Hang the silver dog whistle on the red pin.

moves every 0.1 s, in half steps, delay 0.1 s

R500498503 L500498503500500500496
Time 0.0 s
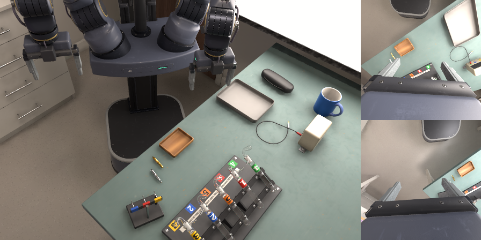C551 R419665422500600500598500522110e396597497 L531682435500600500598500522110e542601509

L496500496500506500500
L489504489500514500490
L481510479500524500500
L474514472500532500484
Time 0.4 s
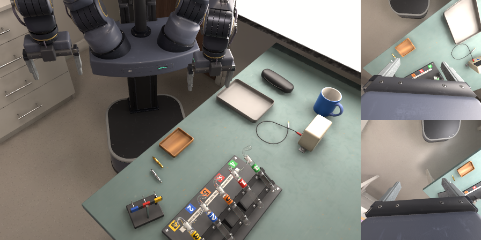C551 R419665423500600500598500522110e396597497 L529683433500600500599500515107e542601508

L471516466500538500500
L470516465500540500493
L471518466499540501500
L470518468499540501494
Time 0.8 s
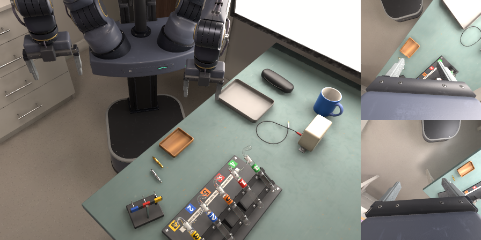C551 R419665422500600500598500522110e396597497 L523686426500600501599500488087e540605500

L473518468499540499500
L473516468499538499493
L473518468499538501500
L474518469499538501494
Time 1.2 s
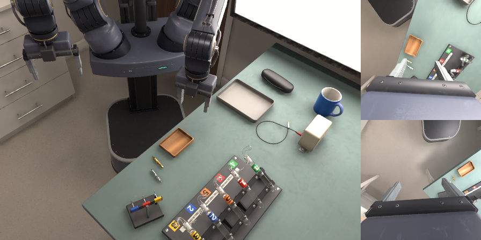C551 R419665422500600500598500522110e396597497 L517690418500600500592500460074e538610492

L476520471500538500500
L474520472500538500493
L474520472500540500500
L476520471497540500494
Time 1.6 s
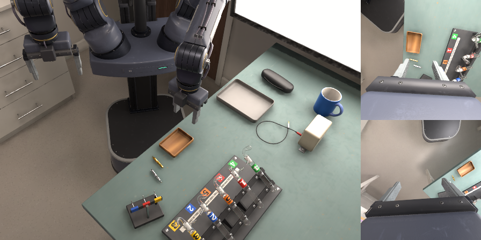C551 R419665422500600500598500522110e396597497 L512695412500600501577500436061e536616484

L474522472497540500500
L477522472499538501493
L477522475500538500500
L480524475500540500494
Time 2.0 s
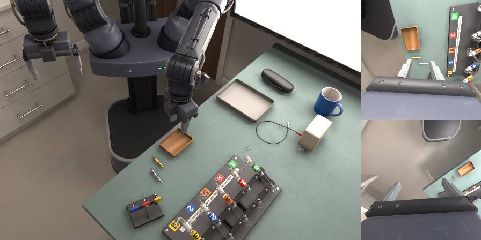C551 R419665422500600500598500522110e396597497 L507700405500600500555500416048e533622478

L478524476500540500500
L480524478499538501493
L480524478497538500500
L481526479497540500496
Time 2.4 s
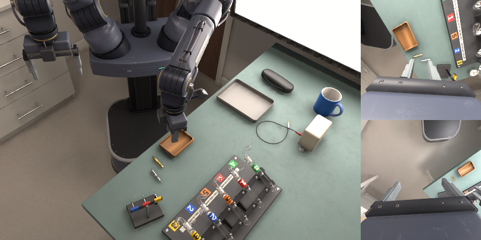C551 R419665422500600500598500522110e396597497 L502705400500600500529500404035e530629472

L481526479500540500500
L483526480500538500500
L484526482500538500500
L486528483499540501500
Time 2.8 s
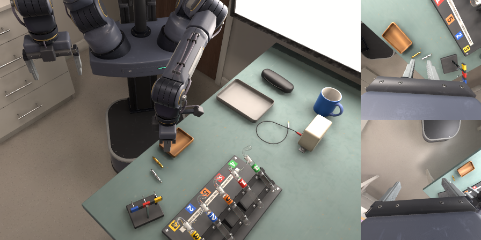C551 R419665422500600500598500522110e396597497 L498711395500600501500501400031e527636467

L486528483499540501500
L487528485499538499500
L486528486499538499500
L487530487500538500500
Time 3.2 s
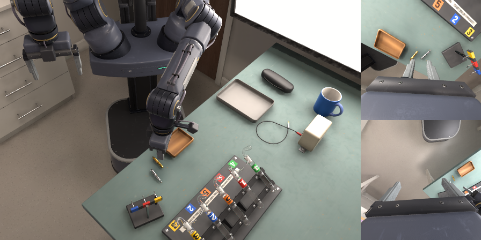C551 R419665422500600500598500522110e396597497 L495717391500600500471500404031e523643464

L491532489499538501500
L491534489499540501500
L493532490500540500500
L491532492500538500500
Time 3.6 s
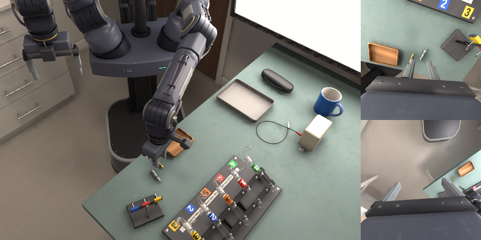C551 R419665422500600500598500522110e396597497 L493724388500600500445500416031e520651461

L493534493497538500500
L496534496497538500500
L497536497500532500500
L497540497500520500500
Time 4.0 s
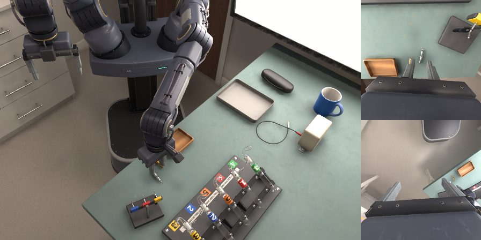C551 R419665422500600500598500522110e396597497 L491732387500600500424500435031e518657460

L497540500500510500500
L500534500
L501520501
hold
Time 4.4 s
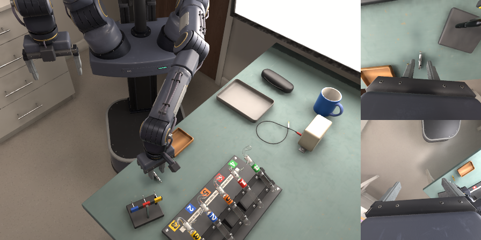C551 R419665422500600500598500522110e396597497 L490740386500600500420500440031e515664459

hold
L501498501
hold
hold
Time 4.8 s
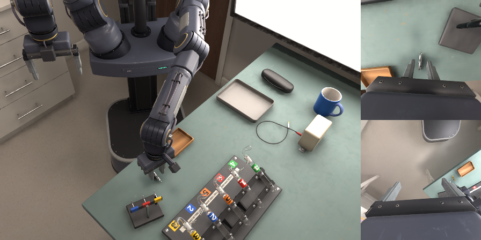C551 R419665422500600500598500522110e396597497 L490740386500600500420500440031e515664458

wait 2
L501498504
L503496506
L503496506
hold
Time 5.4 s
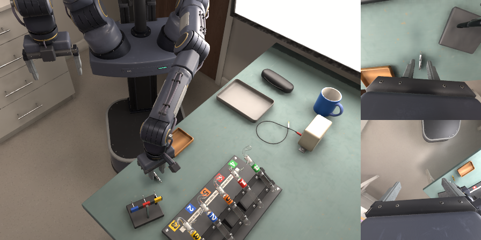C551 R419665422500600500598500522110e396597497 L491740386500600500420500440031e516664458

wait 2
L500502503
L500506503
L500508503
L501510501
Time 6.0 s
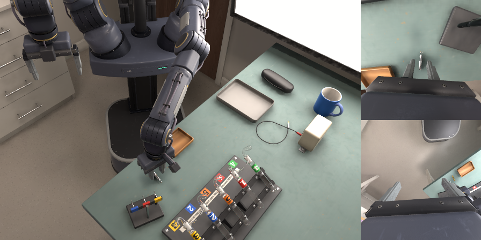C551 R419665422500600500598500522110e396597497 L490741386500600500420500440031e516664458

L501510501
L500510503
L500508503
L501510504
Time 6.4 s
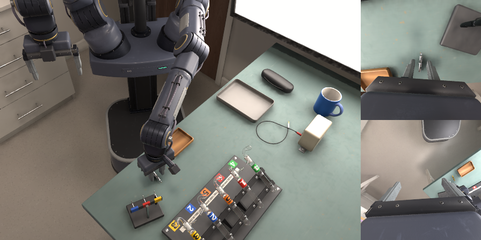C551 R419665422500600500598500522110e396597497 L490743386500600500420500440031e516665458

L503510503
L501510504
L500508503
L500508503
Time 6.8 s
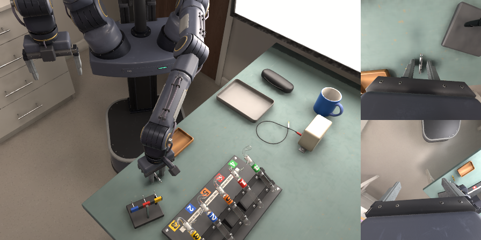C551 R419665422500600500598500522110e396597497 L490746386500600500420500440031e516667458

L500498503
L501498501
hold
hold
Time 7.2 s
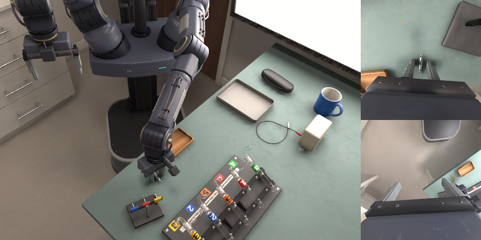C551 R419665422500600500598500522110e396597497 L490746386500600500420500440031e515667458

hold
hold
L500498503499500499469
hold
hold
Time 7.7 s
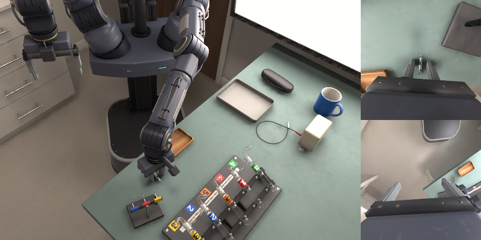C551 R419665422500600500598500522110e396597497 L490746386501600500420500440031e515667458

hold
hold
hold
hold
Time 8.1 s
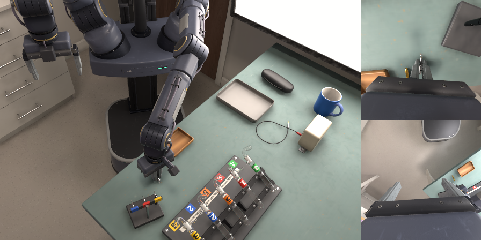C551 R419665422500600500598500522110e396597497 L490746386501600500420500440007e515667458

L503492503
L503482503
L501464501
L500450503
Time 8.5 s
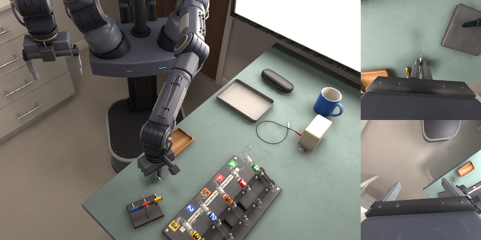C551 R419665422500600500598500522110e396597497 L491744386501600500420500440007e516665458

L500458503
L501480504
hold
hold
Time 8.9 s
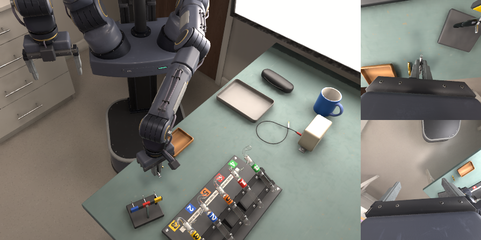C551 R419665422500600500598500522110e396597497 L490737386501600500420500440007e516661459

L501492499493502496500
L498482493484506490500
L496474487477510486500
L494470483470514482500
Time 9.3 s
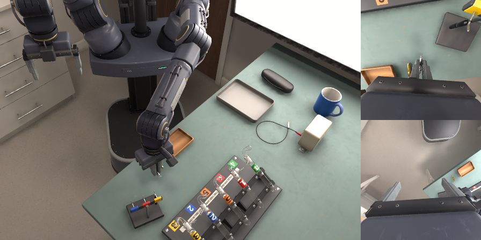C551 R419665422500600500598500522110e396597497 L490735385505600493418500443007e516658459

L491470480467514482500
L488472480466514484500
L487474479464516485500
L486474478466516486500
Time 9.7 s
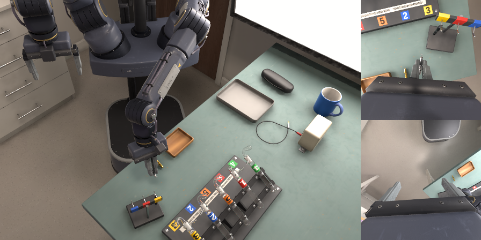C551 R419665422500600500598500522110e396597497 L488729381515594468412498452007e515646463

L484478476464514488500
L483482478465514491500
L483482478465516491500
L484484476463516492500
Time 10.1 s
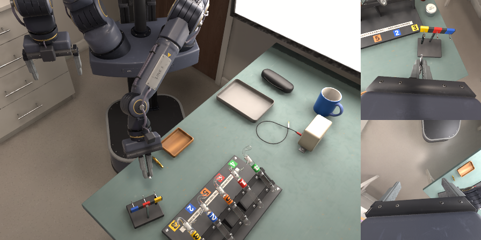C551 R419665422500600500598500522110e396597497 L484725375518581444407494463007e509639466

L484486476462514493500e449490515
L484488476463516495500
L487492476465516496500
L490494479466514498500
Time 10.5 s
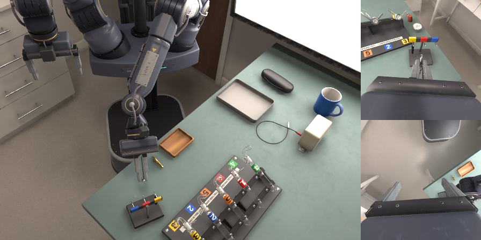C551 R419665422500600500598500522110e396597497 L481723370513562423403491476007e499636470

L494496480467514499500
L495498479467514502500
L495498479469514503500
L496498485473512505500
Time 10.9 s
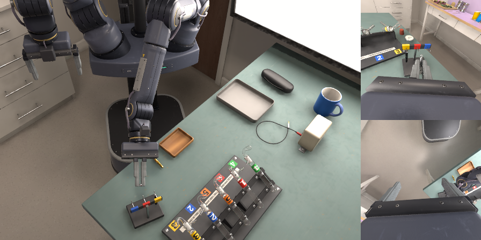C551 R419665422500600500598500522110e396597497 L479723365505543410402487488007e493640470

L500498486480510503500
L503504486
L503504489
L504500496
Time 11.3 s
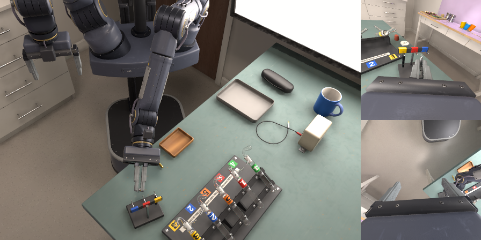C551 R419665422500600500598500522110e396597497 L479724361499533405401485495007e498645466

hold
L501498501
hold
hold
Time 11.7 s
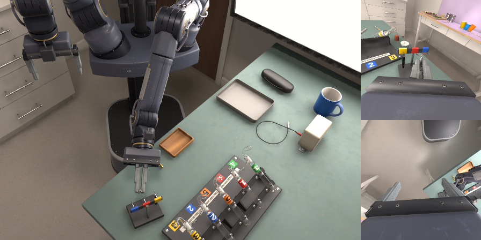C551 R419665422500600500598500522110e396597497 L479724361499533405401485495007e499646465

hold
L507504498
L511508494
L510508493
L507504493
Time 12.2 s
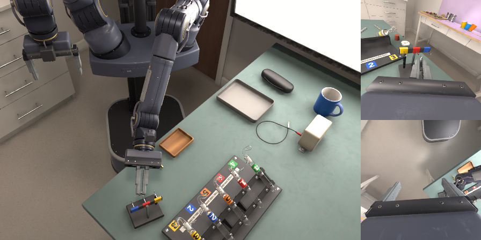C551 R419665422500600500598500522110e396597497 L480725360499533405401485495007e499647465

L507504496
L506502497
L503502497
L503502497
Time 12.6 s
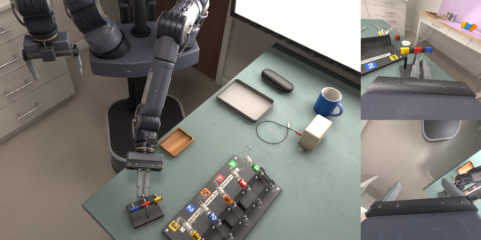C551 R419665422500600500598500522110e396597497 L481726358499533405401485495007e500649464

L504502499
L504502499
L504502496497500500500
L506504494494500497500
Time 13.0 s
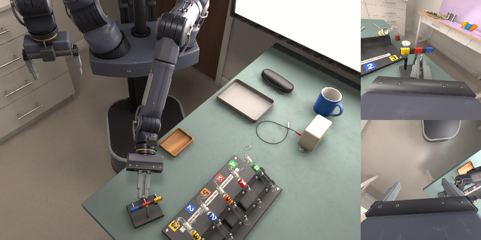C551 R419665422500600500598500522110e396597497 L482727357499533405401485495007e500650463

L506502494489500495500
L506502494484500493500
L506500491480500492500
L507500490480500489500
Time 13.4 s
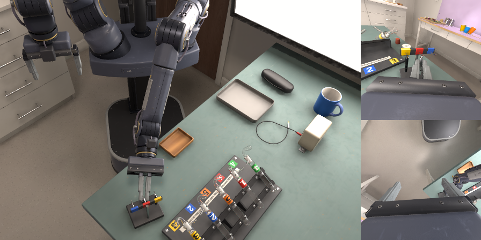C551 R419665422500600500598500522110e396597497 L483728355501524403401488497007e499655462

L507500493481500490500
L506500494484500493500
hold
hold
